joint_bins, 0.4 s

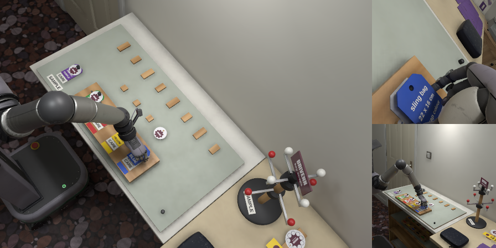R joints 156 30 -20 119 89 48 -46, 369 -432 52, -2 -2 -100, -1 -100 2, 34, tips 13 7 104, 13 71 105, 5 36 60, -8 34 54. Torso joints 706. Base. Camera 110 -797 1314, 35 25 -90, 76 -64 11

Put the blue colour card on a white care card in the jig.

124 129 129 128 125 127 132 100 128 128 128 128 128 128 128 128 128 128 128 128 128 128 128 128
